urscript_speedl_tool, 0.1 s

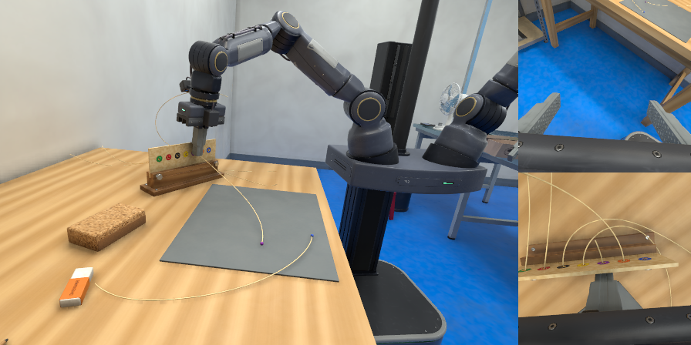R -143 189 728, -12 99 8, 66 2 75, 0. L 650 139 628, -69 60 -39, -55 -10 83, 110. Camera 1077, 2 31 95, 100 -7 0

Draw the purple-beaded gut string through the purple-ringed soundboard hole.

speedl(in_tool([0.000, 0.000, 0.000, 0.00, 0.00, 0.00]), a=5) # right
rq_move(255) # right
speedl(in_tool([0.000, 0.000, 0.000, 0.00, 0.00, 0.00]), a=5) # left
rq_move(0) # left
